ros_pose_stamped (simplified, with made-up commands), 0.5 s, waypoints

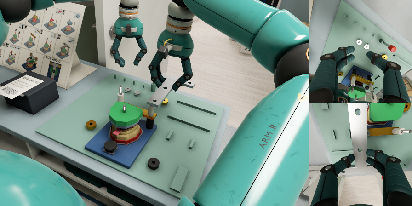R 519 -69 156, 0 4 -100, 0 100 4, 26, tips 0 -22 145, 12 21 146, -12 21 146. L 620 111 131, 1 -2 -100, 49 -87 2, 29, tips 0 24 146, 12 -22 147, -12 -22 147. Base. Camera 24 -224 467, 75 29 -60, 41 -91 8
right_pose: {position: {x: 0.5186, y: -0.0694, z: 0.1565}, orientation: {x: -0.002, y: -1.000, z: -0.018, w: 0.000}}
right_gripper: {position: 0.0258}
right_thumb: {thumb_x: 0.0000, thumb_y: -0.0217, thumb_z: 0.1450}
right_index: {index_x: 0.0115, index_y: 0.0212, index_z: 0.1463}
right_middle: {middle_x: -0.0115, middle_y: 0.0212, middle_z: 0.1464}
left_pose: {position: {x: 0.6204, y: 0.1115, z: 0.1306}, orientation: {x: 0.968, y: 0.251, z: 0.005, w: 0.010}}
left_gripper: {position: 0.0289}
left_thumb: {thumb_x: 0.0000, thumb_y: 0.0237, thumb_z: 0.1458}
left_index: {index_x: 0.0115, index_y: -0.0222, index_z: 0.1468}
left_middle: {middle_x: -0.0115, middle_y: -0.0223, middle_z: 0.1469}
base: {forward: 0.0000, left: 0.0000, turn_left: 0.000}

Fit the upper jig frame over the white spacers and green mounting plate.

right_pose: {position: {x: 0.4357, y: -0.0038, z: 0.1664}, orientation: {x: -0.002, y: -1.000, z: -0.018, w: 0.002}}
right_gripper: {position: 0.0111}
right_thumb: {thumb_x: 0.0000, thumb_y: 0.0040, thumb_z: 0.1333}
right_index: {index_x: 0.0115, index_y: -0.0004, index_z: 0.1385}
right_middle: {middle_x: -0.0115, middle_y: 0.0005, middle_z: 0.1386}
left_pose: {position: {x: 0.6202, y: 0.1115, z: 0.1307}, orientation: {x: 0.968, y: 0.251, z: 0.005, w: 0.010}}
left_gripper: {position: 0.0291}
left_thumb: {thumb_x: 0.0000, thumb_y: 0.0240, thumb_z: 0.1457}
left_index: {index_x: 0.0115, index_y: -0.0217, index_z: 0.1468}
left_middle: {middle_x: -0.0115, middle_y: -0.0232, middle_z: 0.1469}
base: {forward: -0.0001, left: 0.0001, turn_left: 0.000}
